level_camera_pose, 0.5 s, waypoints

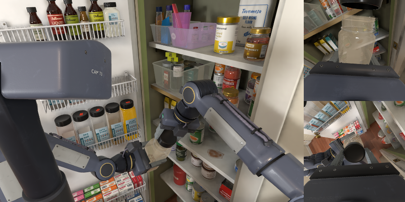R 36 402 497, -34 88 33, 94 31 14, 64. L 4 511 540, 82 23 53, 40 45 -80, 70. Camera 1648, -2 47 88, 100 4 0
R509601374466588533594531514064 L501628385582523553540545420070

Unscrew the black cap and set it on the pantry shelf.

R521598383481588543574542448055 L501628385581522554540545420060
